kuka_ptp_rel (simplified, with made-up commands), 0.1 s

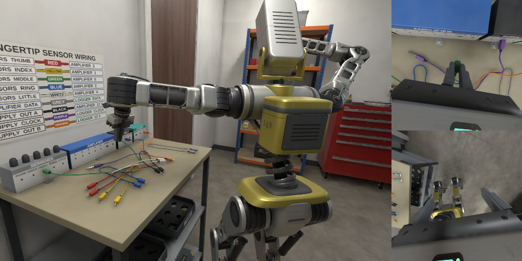R joints 151 47 -108 114 -42 101 -115, 290 -180 352, 0 0 -100, 0 -100 0, 110. L joints 66 106 -74 102 82 -69 47, 319 599 100, 21 22 -95, 74 -67 0, 12. Torso joints 373. Base. Camera -596 425 388, 94 -20 -27, -20 -98 4

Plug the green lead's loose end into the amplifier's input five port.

L: PTP_REL {A1 -0.78, A2 -1.50, A3 -1.07, A4 -2.61, A5 -0.37, A6 1.35, A7 1.16}
L: GRIP(0.0)
